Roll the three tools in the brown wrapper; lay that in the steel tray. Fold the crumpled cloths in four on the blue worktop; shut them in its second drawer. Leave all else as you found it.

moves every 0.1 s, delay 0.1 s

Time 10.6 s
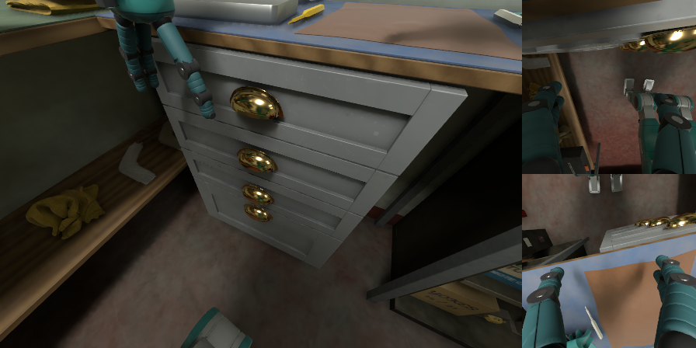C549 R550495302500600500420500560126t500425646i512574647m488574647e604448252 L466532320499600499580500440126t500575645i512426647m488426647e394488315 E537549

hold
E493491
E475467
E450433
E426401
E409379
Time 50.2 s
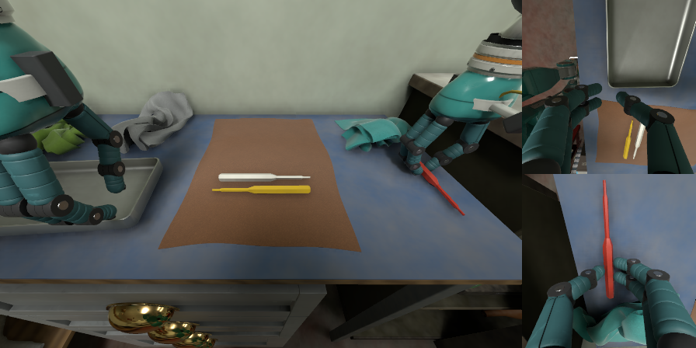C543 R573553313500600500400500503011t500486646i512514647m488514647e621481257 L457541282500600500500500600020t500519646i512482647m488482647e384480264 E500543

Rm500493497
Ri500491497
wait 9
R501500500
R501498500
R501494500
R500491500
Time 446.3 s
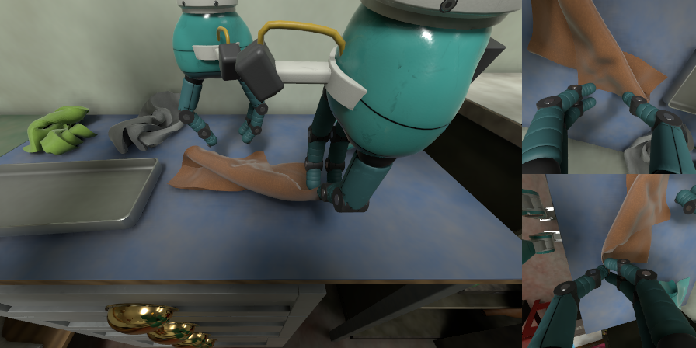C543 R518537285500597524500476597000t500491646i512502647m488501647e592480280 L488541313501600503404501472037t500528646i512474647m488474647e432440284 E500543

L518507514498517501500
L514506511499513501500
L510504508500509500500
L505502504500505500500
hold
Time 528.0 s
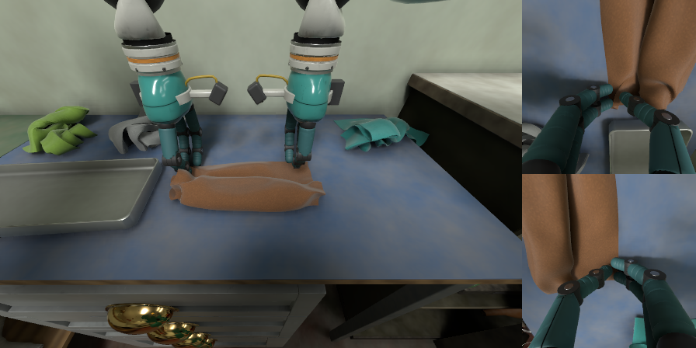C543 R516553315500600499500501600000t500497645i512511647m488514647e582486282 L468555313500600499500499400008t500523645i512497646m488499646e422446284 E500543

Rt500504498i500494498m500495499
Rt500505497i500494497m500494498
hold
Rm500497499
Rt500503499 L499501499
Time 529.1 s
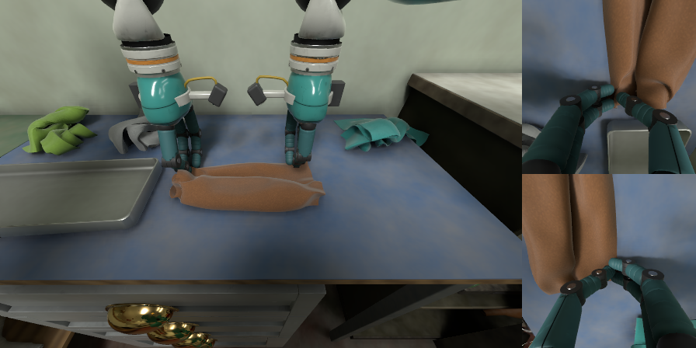C543 R516554315500600498500502600000t500500644i512508646m488509646e582486282 L467555313500600499500499400002t500519644i512499645m488501645e421446284 E500543

hold
R500502498 L500501499t500498500i500503500m500502500
hold
L499501498i500503499
R500502498 Lt500497499i500504498m500502499
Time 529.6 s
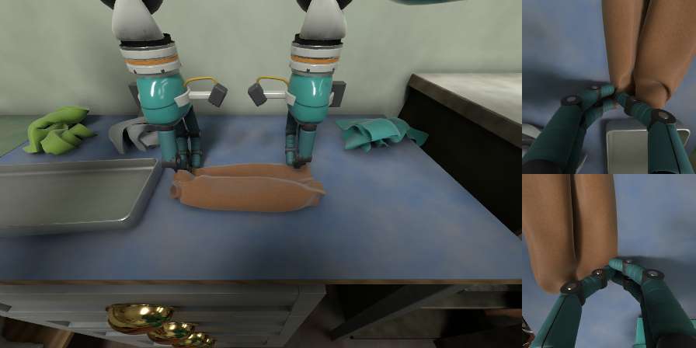C543 R517554314500600499500501600000t500500644i512508646m488509646e583486282 L468555312500600499500499400000t500518644i512499646m488502645e421445284 E500543

hold
R500502498 L500502499i500503499
R500502498
R500502497 L500501498
Lt500498500
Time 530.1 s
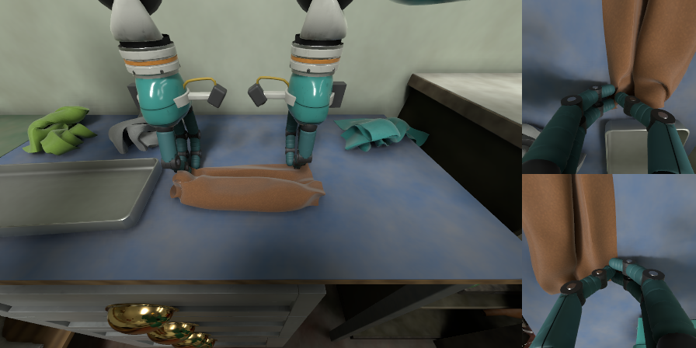C543 R517554314500600499500501600000t500500644i512508646m488509646e583486282 L467555312500600499499499400000t500517644i512500646m488503645e421445284 E500543

hold
hold
R500497498t500499500i500498499m500500499 L500502499
R500492497t500486502i500509501m500510501 Li500504499
R500489497t500472502i500521501m500520501
R500490497t500469501i500524500m500522501
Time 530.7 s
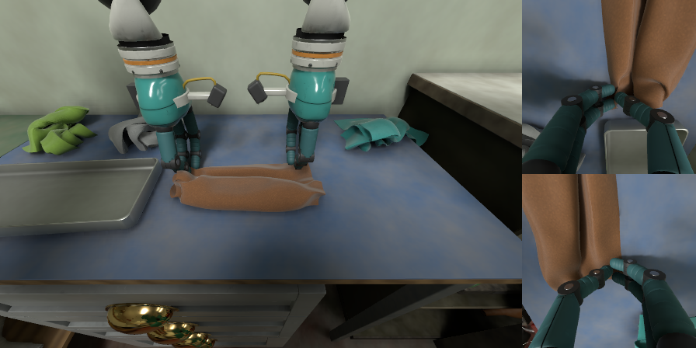C543 R517551313500600498500502600004t500493645i512512647m488514646e583485282 L467555312500600499499499400000t500517644i512500646m488502645e421445284 E500543

R499493497m500515500
R499496498
Ri500503500 Lt500498499
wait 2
R500500500
hold
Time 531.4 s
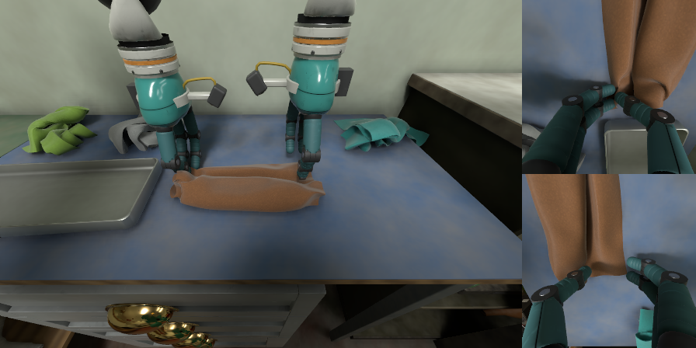C543 R516549311500600498500502600050t500466646i512533647m488533647e584484282 L467555312500600499500499400000t500517644i512500646m488503645e421445284 E500543

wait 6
R500502499t500502500i500499500m500499500
R500503499501500500500t500507498i500495499m500495499
R500505498t500504500i500497500m500497500
R500507498501500500500t500505499i500496500m500496500
R499508498501500500500t500511498i500491499m500491499
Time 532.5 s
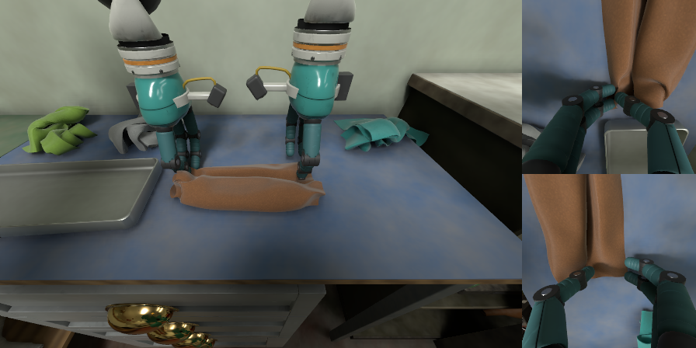C543 R516551311500600499500501600042t500471645i512530646m488529646e584485281 L467555312500600499500499400000t500517644i512500646m488503645e421445283 E500543

R499508499t500502500i500498500m500499500
R500506499t500497501
R500504500i500503501m500503501
R500502500
Rt500498500
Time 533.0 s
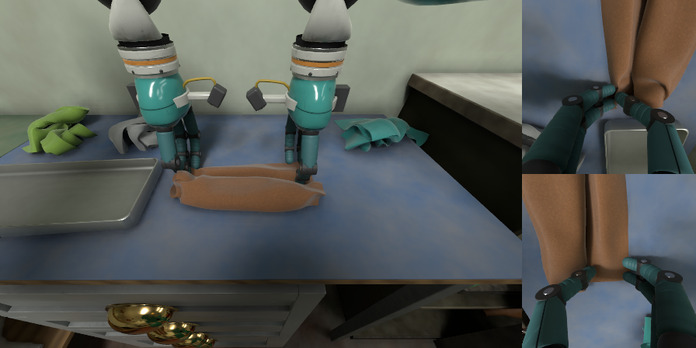C543 R516553310500600500500500600038t500472645i512527646m488527646e584486281 L467555312500600499500499400000t500517644i512500646m488503645e421445284 E500543

hold
Ri500501500
Rt500504500i500496500m500496500
Ri500495500m500495500
R500501499t500504500
R500501498t500504500i500495500m500495500
R500501497t500504500i500495500m500495500
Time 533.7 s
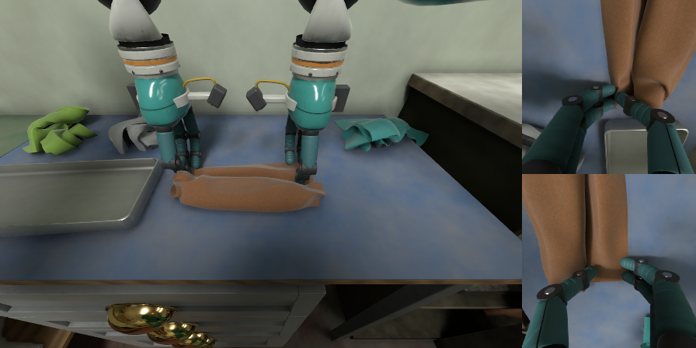C543 R516553310500600500500500600032t500475645i512523647m488526647e584487281 L467555312500600499500499400000t500517644i512500646m488503645e421445284 E500543

Rt500504500i500495500m500494500
R500501498t500504500i500495500
R500502497t500504500i500495500m500498499
R500502497t500504500i500495500
R500502497t500504500i500495500
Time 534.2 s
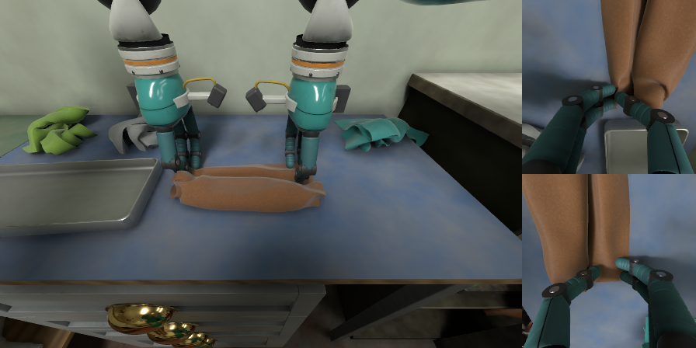C543 R516553310500600501500499600023t500481645i512517647m488524647e585487281 L467555312500600499500499400000t500517644i512500646m488503645e421445283 E500543

R500501497t500504500i500495500m500499500
R500502497t500504500i500499499
R500502497t500504500i500499499
R500502497t500504500
R500502497t500504500
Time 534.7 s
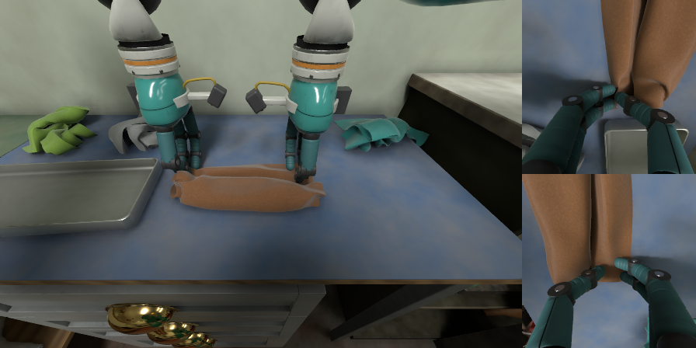C543 R516553309500600501500499600016t500487645i512515646m488524647e585487281 L467555312500600499500499400000t500517644i512500646m488503645e421445284 E500543

Rt500504500m500499500
R500502497t500504500m500499500
Rt500504500
Rt500504500
Rt500504500m500499499
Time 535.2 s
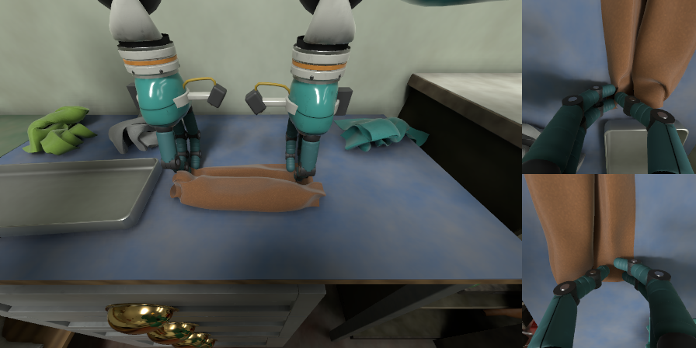C543 R516553308500600501500499600011t500493645i512515646m488527647e585487281 L467555312500600499500499400000t500517644i512500646m488503645e421445284 E500543

Rt500505500
Rt500502500i500501500m500499500 Lt500496499i500505498m500503499
R500500500t500494501i500504500 L500500499t500490497i500509496m500507497
R500498501t500481501i500510500m500502500 L500499499t500484494i500513493m500511494
R500496502t500474500i500514500m500503500 L500496500501500500500i500513493m500511493
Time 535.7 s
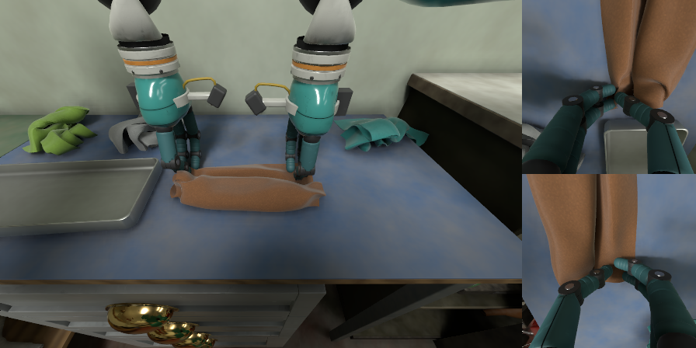C543 R516553308500600500500500600009t500496646i512516646m488527647e585487281 L467555312500600499500499400000t500516644i512501646m488503645e421445284 E500543

R500494502t500479499 L500494500t500485493
R500494503m500502500 L500493499501500500500e502491498
R500496505 L500493498m500511494
R500497506 L501493498
R500497505 L500494498
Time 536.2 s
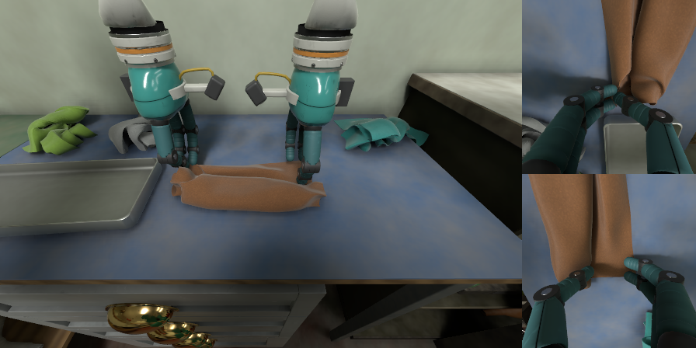C543 R516551309500600500500500600043t500469645i512529646m488530647e585485281 L467552311500600500500500400000t500514644i512503645m488503645e421441283 E500543

R500496505 L500494498
R500497505 L500494497
R500499506 L500494497
R500500507 L500494497
R500500506 L500495497
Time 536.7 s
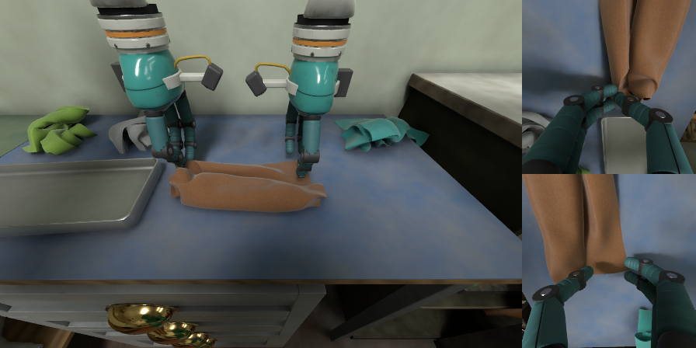C543 R516549313500600500500500600044t500469645i512530646m488530647e584484282 L467548310500600500500500400000t500514644i512503645m488503645e420438281 E500543

R500500505 L500496498
hold
hold
hold
hold
L500501499500500497500
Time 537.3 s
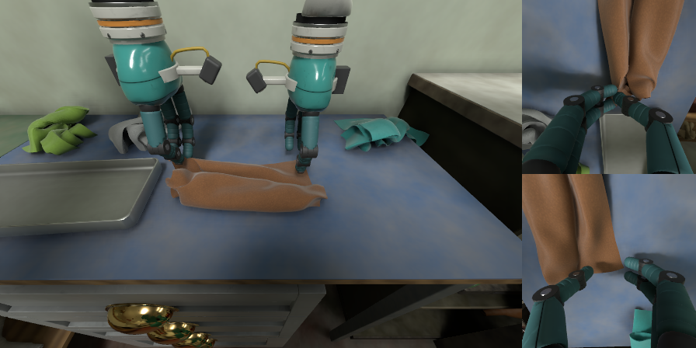C543 R516549314500600500500500600044t500469645i512530646m488530647e583484282 L467546309500600500500500400000t500514644i512503645m488503645e419437281 E500543

L499501499500500494500
L498500498500500490500
L498501498500500487500
L498502497500500486500
L499502497500501486500
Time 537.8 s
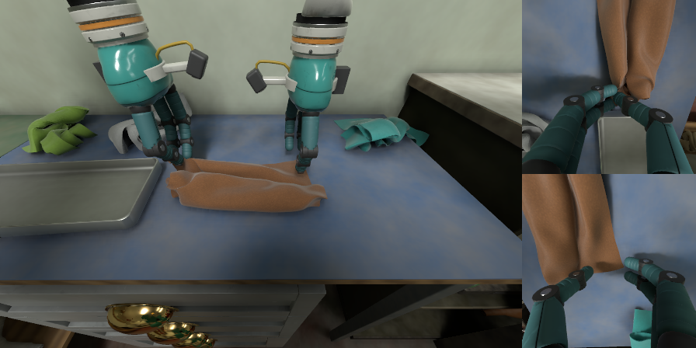C543 R516549314500600500500500600044t500469645i512530646m488530647e583484282 L467547308516599500500500400000t500514644i512503645m488503645e408441277 E500543

L498501498500501486500
L498501498500500486500
L499501498500500488500
L499501498500500492500
L500500499500500496500
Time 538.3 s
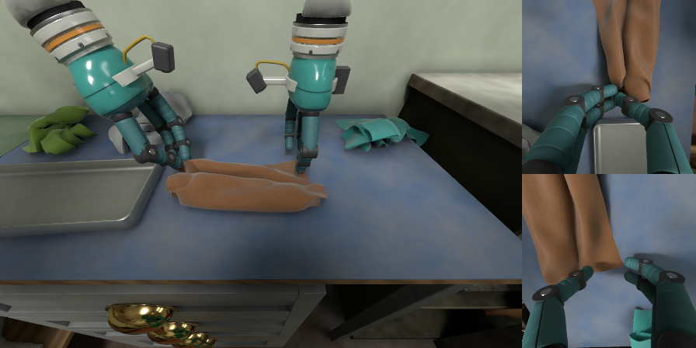C543 R516549314500600500500500600044t500469645i512530646m488530647e583484282 L467547307539592500499500400000t500514644i512503645m488503645e395449272 E500543

L500500500
hold
hold
hold
R497499500499499500500t500504500i500496500m500496500
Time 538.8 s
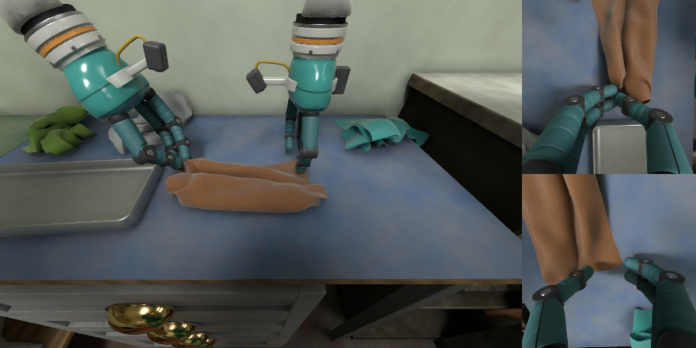C543 R516549314500600500500500600044t500469645i512530646m488530647e583484282 L467547307541591500499500400000t500514644i512503645m488503645e394449272 E500543

R494498500497499500500t500504499i500497499m500496499
R490498501494499500500t500502500i500497500m500497500
R487497501492498500500t500505499i500496499m500496499
R486497500492497500500t500511497i500492498m500492498
R486498500492497500500t500502500i500499500m500498500
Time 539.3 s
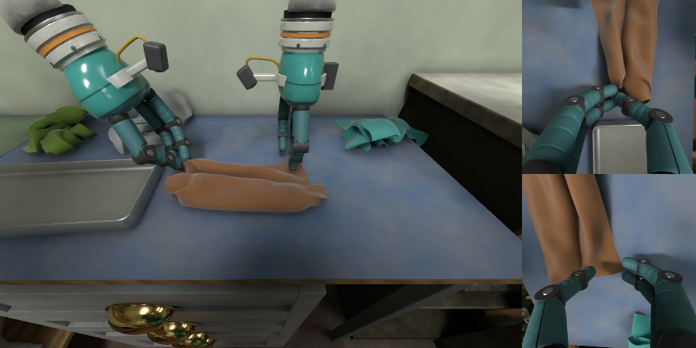C543 R512548314500600492498508600036t500473645i512526646m488526646e578484283 L467547307541591500499500400000t500514644i512503645m488503645e394449272 E500543

R486499501493498500500t500496501i500503501m500503501
R485499500493498501500t500494502
R486501499494499501500i500502501
R486502499494499500500
R486503499494498500500
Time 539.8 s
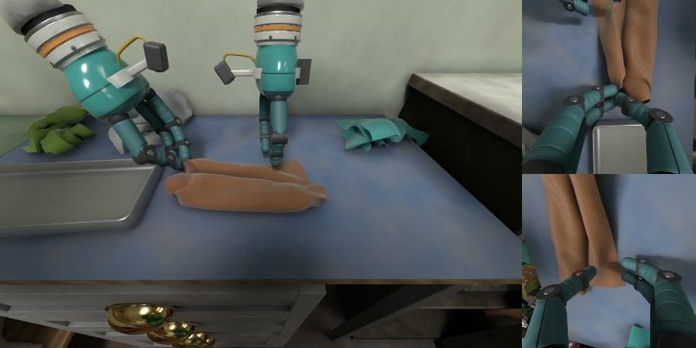C543 R505547314500598479494521597035t500473645i512526646m488526646e567485285 L467547307540591500499500400000t500514644i512503645m488503645e394449272 E500543

R487503498494498500500
R489505498496499500500
R492507499498500500500
R496508499499500500500
R499507499e498500500
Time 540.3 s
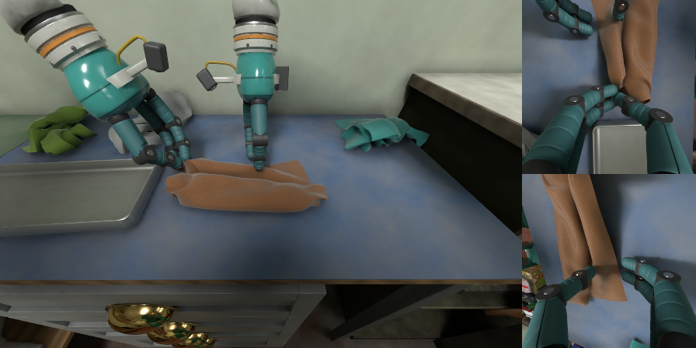C543 R498550313500595470492530595036t500473645i512526647m488526646e556487285 L467547307541591500499500400000t500514644i512503645m488503645e394449272 E500543

hold
hold
hold
R500501498t500504500i500496500m500496500
R501502497t500512500i500488500m500488500
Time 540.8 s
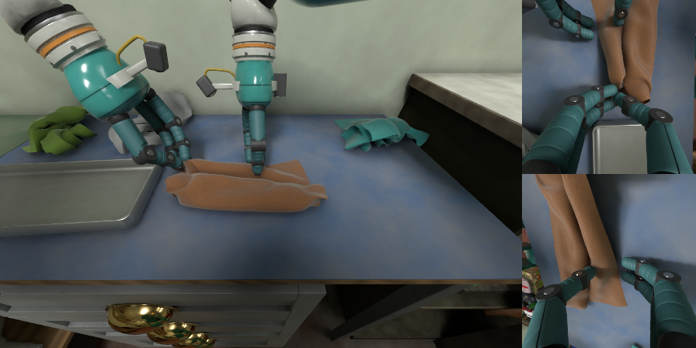C543 R498551313500595470491530595036t500473645i512526647m488526646e557486285 L467547307541591500499500400000t500514644i512503645m488503645e394449272 E500543

R501502497t500508500i500492500m500492500
R500501497t500505499i500496499m500496499
R500501497t500512496i500490497m500491497
R500501497t500518492i500485495m500486495
R500501497t500516493m500487496
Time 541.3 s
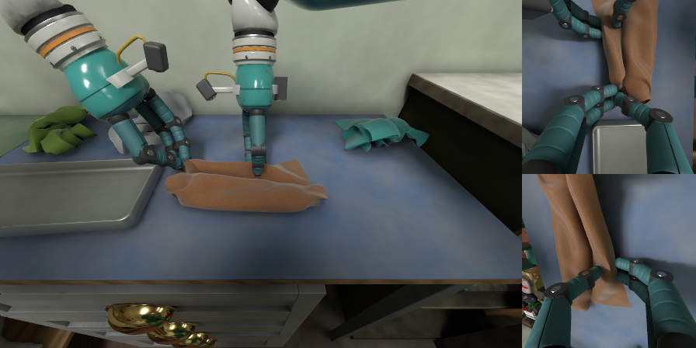C543 R498552311500595470491530595008t500488643i512513645m488513645e558487285 L467547307541591500499500400000t500514644i512503645m488503645e394449272 E500543

R500501498t500510496i500491497m500491497
R500501498t500506498i500494498m500495499
Rt500504499i500496499m500497499
Rt500501500i500498500m500498500
Rt500499501i500499500m500500501
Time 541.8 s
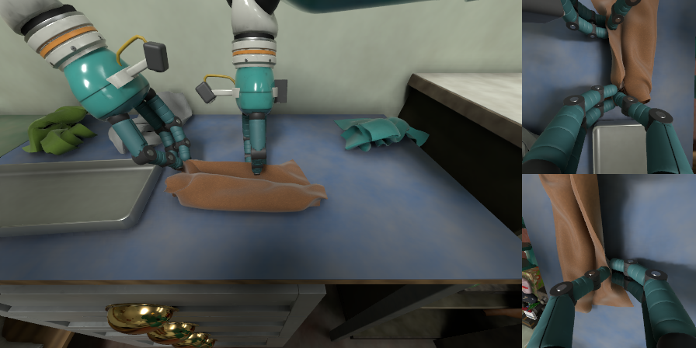C543 R498553310500595470491530595000t500493642i512509645m488509644e558488285 L467547307541591500499500400000t500514644i512503645m488503645e394449272 E500543

Rt500498502i500500501m500501501
Rt500498502i500501501
Rt500498502m500501501
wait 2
Rt500499500 Lt500486494i500511494m500511494
R500499501t500496501i500504501m500503501 L500501501500500501500t500492496i500502497m500502497
R500499502t500489501i500511501m500510501 L500502502500500502500t500503500i500485501m500485501
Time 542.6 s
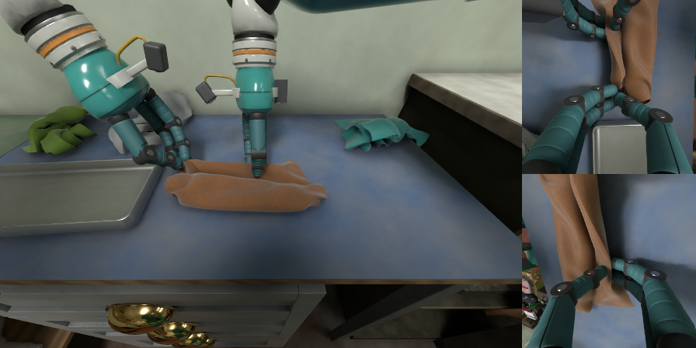C543 R498553310500595470491530595004t500490645i512510646m488511646e558488285 L467547307541591500499500400000t500514644i512503645m488503645e394449272 E500543

R500499502t500486501i500514501m500513501 L500502503500500502500t500511502i500476502m500477501e507496504
R500499502t500489500i500512500m500511500 L500502503500500502500t500514503i500474502m500473502
R500498503i500507500m500508500 L500502503500500503500t500510502i500483501m500482501
R500498503m500507500 L500502502500500503500t500504500i500492500m500492500
R499499502t500499500m500504500 L500502503500500502500m500498500
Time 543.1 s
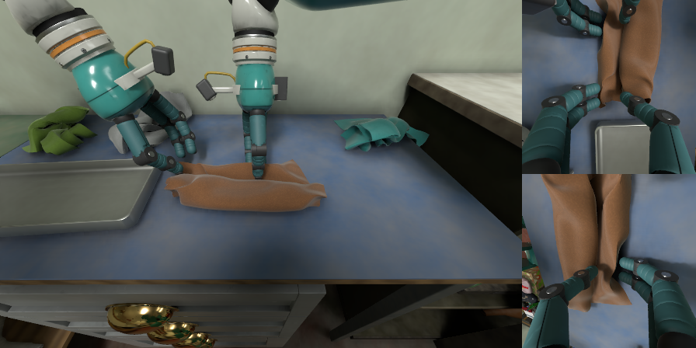C543 R498552311500595470491530595031t500475646i512524647m488523647e558487285 L467548308537593500499500400031t500525646i512477647m488477647e397448274 E500543

R499499502m500501500 L500502502500500502500
Rm500499500 L500501501
hold
hold
hold
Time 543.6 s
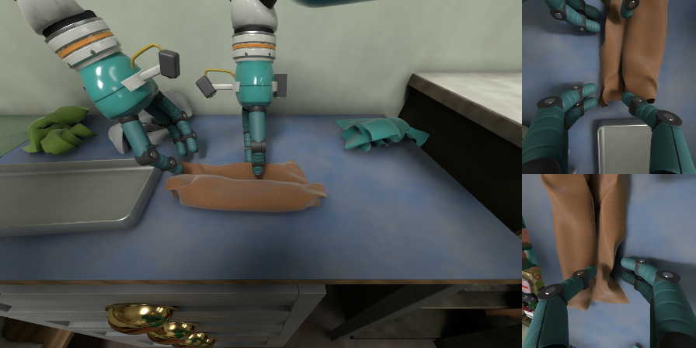C543 R498551312500595470491530595034t500474646i512525647m488525647e557487285 L467549309534594500499500400034t500526645i512475646m488475647e399447275 E500543

R501496500501500500500t500494500i500506500m500506500 L500498500500500501500t500506500i500494500m500494500
R502490499503501500500 L500494500500500503500
R503484498505502500500t500495500 L501490500500500505500
R505483496507502500500 L501488499500500507500
R508485493508502500500 L501489497500500507500
R511488491508502500500 L500491495500500507500
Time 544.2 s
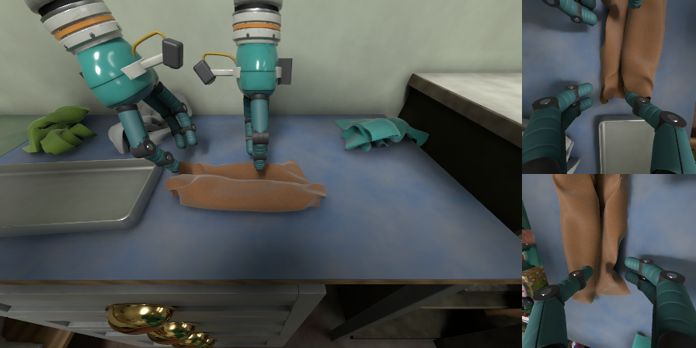C543 R499546311500597477493523597046t500468646i512531647m488531647e563484286 L467545309528596500499500400046t500532645i512469647m488469647e402443275 E500543

R514492489508502500500 L500494493501500507500
R516496488508501500500 L501495491503499507500
R518498486508501500500 L502496490504499507500
R519499485509502500500 L502497488504500507500
R519499484509502500500e527495494 L501499487504500506500e510491501
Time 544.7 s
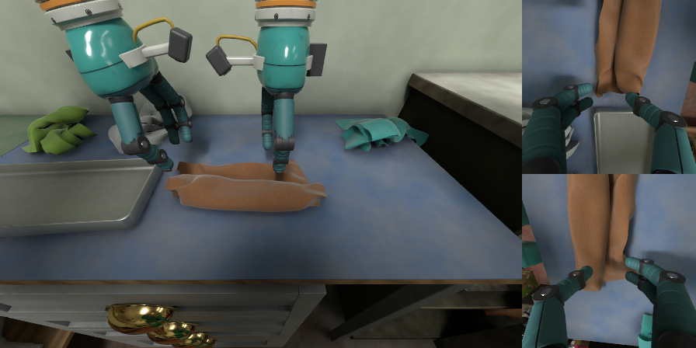C543 R507542305499600493496507600046t500468646i512531647m488531647e578482284 L467542305515599504500504400046t500532645i512469647m488469647e408435276 E500543

R519499484508501500500 L501501486504499506500e509495502
R519499485508501500500 L501502486504499507500e512494503
R518500486508501500500 L502501487504500506500e516492502
R515500489507501500500 L502501489504500505500e513494502
R510500492505501499500 L501500492503500503500e509496501
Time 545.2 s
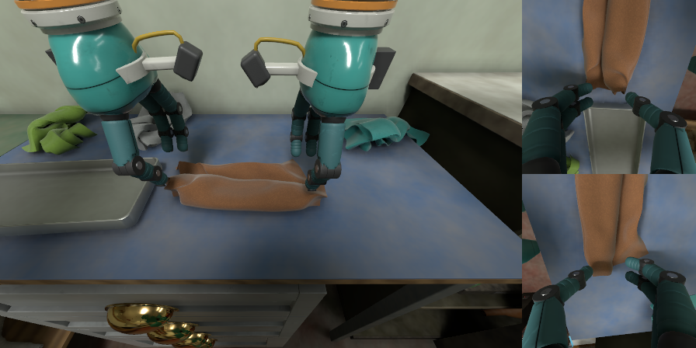C543 R518541297499599511499489599046t500468646i512531647m488531647e593479279 L467542297502599513499513401046t500532645i512469647m488469647e416429277 E500543

R505501496
L500500500
hold
hold
R500501499502500500500 L500502499502500501500
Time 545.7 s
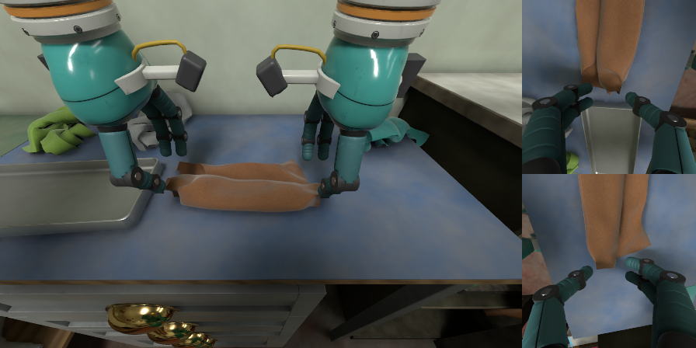C543 R520542296500599514500486599046t500468646i512531647m488531647e594480279 L467542296500599514499514401046t500532645i512469647m488469647e417429277 E500543

R500503498505500500500 L500504498505500501500
R501506497508500500500 L500506497508500500500
R502508496510500500500 L501507497510500500500
R502509495511500500500 L502509497511500500500
R501509496511500501500 L502509497511500500500
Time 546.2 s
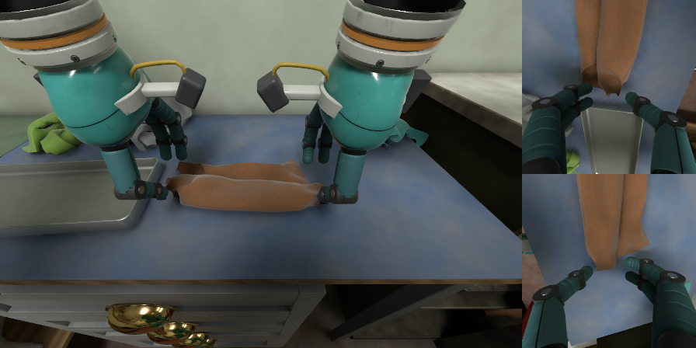C543 R520544295500597525500475597046t500468646i512531647m488531647e595482278 L467545295500597525499525403046t500532645i512469647m488469647e418431278 E500543

R500509497509500501500 L501509498509500500500
R500509498506500500500 L501510499506500500500
R500509499 L500510499e503510504
R500510499 L500509499e503507503
R501508500 L500508500e501506502
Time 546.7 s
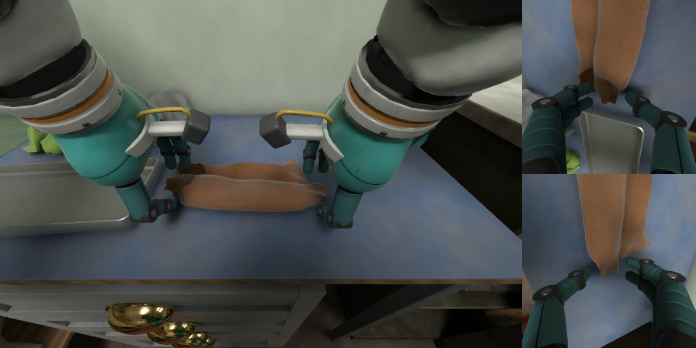C543 R521548294500593538500462593046t500468646i512531647m488531647e595486277 L468550295500593538499538407046t500532645i512469647m488469647e419439281 E500543

R500506499 L500506500e500505502
R500502500 L500502500e500502501
Le500501501
L499501500
Rt500498500 Lt500501501
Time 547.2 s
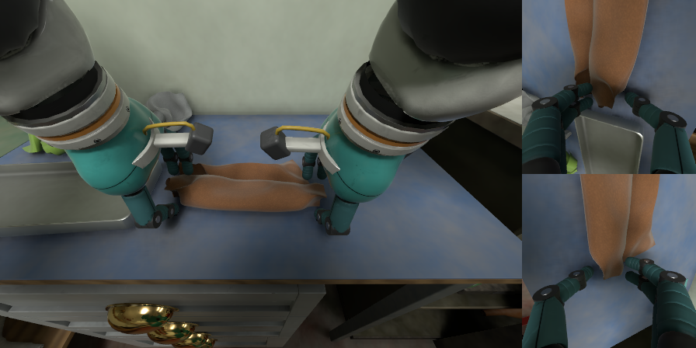C543 R521551293500593537500463593045t500469645i512531647m488531647e595488276 L468552294500593538499538407045t500531645i512469647m488469647e420441282 E500543

Rt500504500i500496500m500496500 Lt500497501i500504500m500504500
Ri500495500m500495500 Lt500496500i500505500m500505500
R500502500i500495500m500495500 Lt500495500i500505500m500505500
Rt500505500i500495500m500495500 L500502500t500495500i500505500m500505500
R500501500t500504500i500495500m500495500 Lt500495500i500505500m500505500
R500501500t500504500i500495500m500495500 L501501499t500495500i500505500m500505500
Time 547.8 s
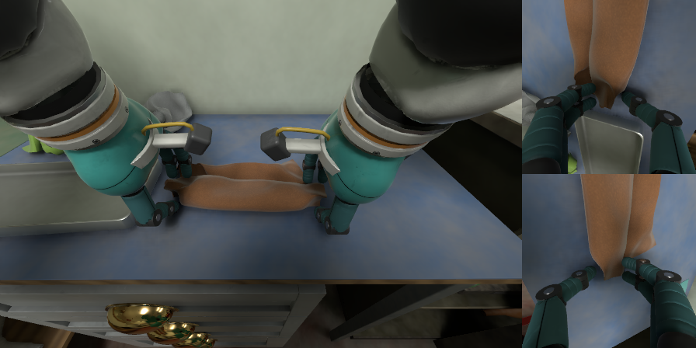C543 R521551293500593537500463593033t500475645i512525647m488525647e595488276 L468552294500593538499538407033t500525645i512475647m488475647e420442282 E500543

R500501499t500504500i500495500m500495500 L500501499t500495500i500505500m500505500
Rt500504500i500495500m500495500 L500501499t500495500i500505500m500505500
R500501499t500504500i500495500m500495500 L500501499t500495500i500505500m500505500
R500502499t500504500i500495500m500495500 L500502499t500495500i500505500m500505500
Rt500504500i500495500m500495500 Lt500495500i500505500m500505500
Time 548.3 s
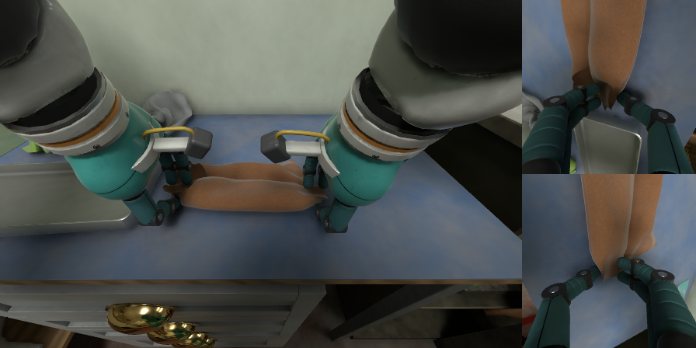C543 R521552293500593538500462593020t500481645i512517647m488518647e595488276 L468553294500593538499538407018t500518645i512482647m488483647e420443283 E500543

R500501499t500504500i500495500m500495500 Lt500495500i500505500m500505500
R500501499t500504500i500495500m500495500 L500501499t500495500i500505500m500505500
R500501499t500504500i500495500m500495500 Lt500495500i500505500m500505500
R500501499t500504500i500495500m500495500 L500501499t500495500i500506500m500505500
R500501499t500504500i500494500m500495500 L500501499t500495500i500506500m500505500
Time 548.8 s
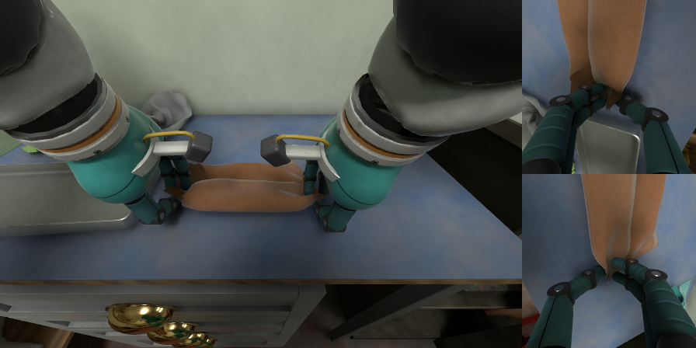C543 R521552293500593538500462593008t500486645i512511647m488511647e595489276 L468554293500593538499538407006t500511646i512487647m488489647e420443283 E500543

R500502499t500504500i500494500m500495500 L500502499t500494500i500507499m500506500
R500502499t500505500i500493499m500494500 Lt500498499i500509498m500507499
R500502499t500505500i500492499m500494500 L500502500i500504498m500508499
Rt500500499i500496499m500492499 Lt500492497i500508497m500506497
Rt500508496i500490496m500491496 Lt500484493i500513494m500511494
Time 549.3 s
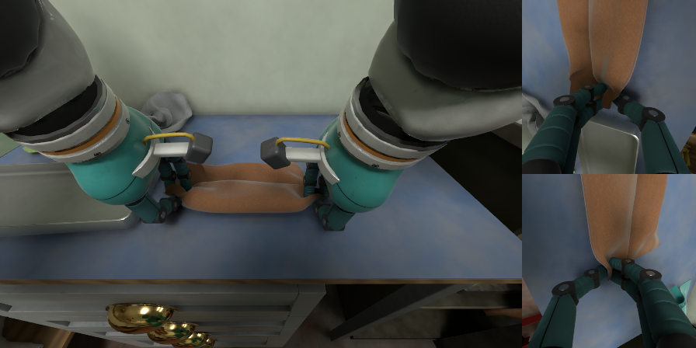C543 R521553292500593538500462593001t500490646i512508649m488507649e595489276 L468554293500592538499538408004t500511646i512488648m488492648e420443283 E500543

Rt500516493i500484493m500486493 Lt500478490i500519492m500516492
Rt500522489i500480490m500482490 Lt500477488i500520491m500517492
Rm500483491
L499502499
hold
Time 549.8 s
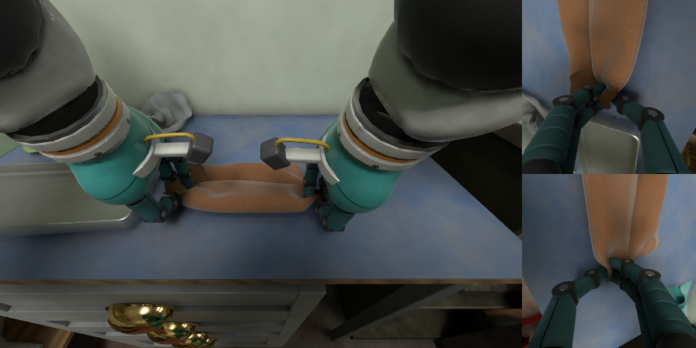C543 R521553292500593538500462593000t500490646i512507648m488505648e595489276 L468554293500592538499538408001t500509646i512488648m488493647e420443283 E500543

R500499501499500500500 L499500500498500500500
R500497502497500500500 L499497500496500500500
R500493504495500500500 L499494501494500500500
R500490505494500500500 L500490503494500500500t500480489
R501489506493500499500 L500489504493500500500
R501490506492500500500 L500490504491500500500
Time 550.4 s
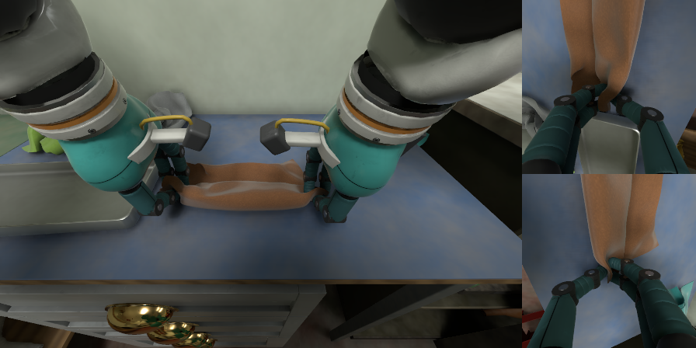C543 R521550293500595532500468595000t500490646i512507648m488505648e595487276 L468551293500595532499532405000t500508646i512491647m488493647e419439281 E500543

R500491506491500500500 L500490505490500500500e495490495
R500491506490500500500e498488504 L501491507490500500500e494494496
R499491507489500500500 L500493507490500500500
R499491508490500500500 L500492508490500500500
R500494507490500500500 L500493507490500500500
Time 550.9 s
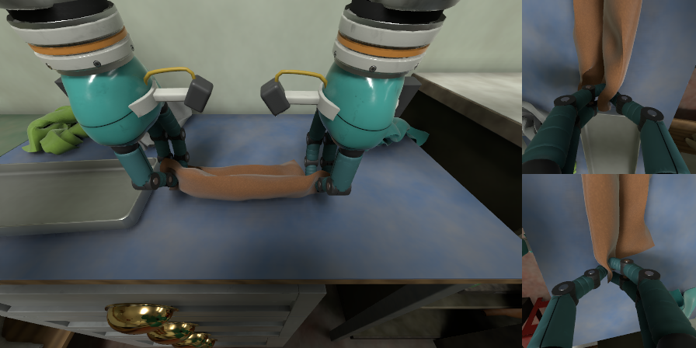C543 R521544296500599513500487599000t500490646i512507648m488505648e594480279 L468546296500599513499513401000t500508646i512491647m488493647e418433279 E500543

R500495507489500500500 L500494508490500500500
R500496509489500500500 L500496508489500500500
R500497509490500500500 L500497509489500500500
R500497509490500500500 L500498509490500500500
R500497509490500500500 L500498508490500500500
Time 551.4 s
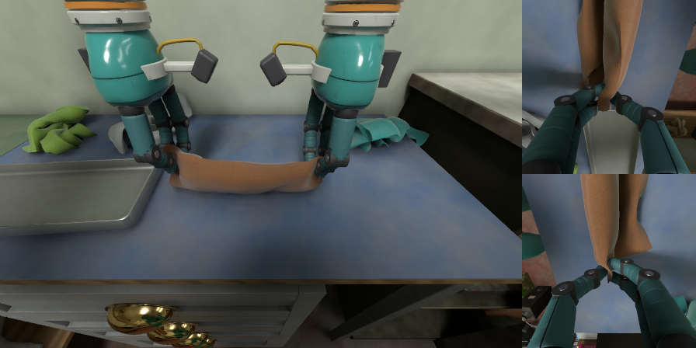C543 R521542300500600493500507600000t500490646i512507648m488505648e591479280 L468543301500600493499493400000t500508646i512491647m488493647e416437280 E500543

R500498507492500500500 L500498506492500500500
R501498505495500500500 L500498504495500500500
R500499502
L500500501499500500500
hold
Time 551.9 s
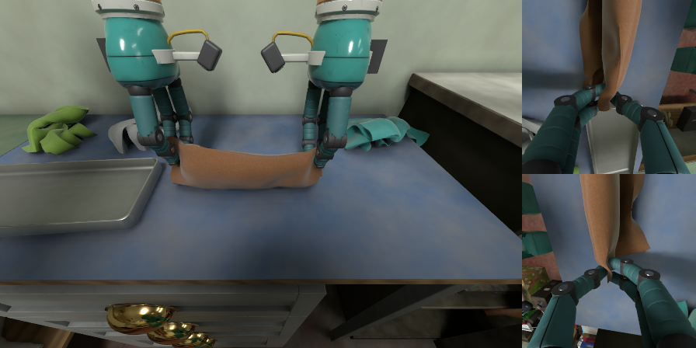C543 R521541303499599483500517599000t500490646i512507648m488505647e589479281 L468542302500599483499483401000t500508646i512491647m488493647e416441281 E500543

hold
hold
hold
hold
hold
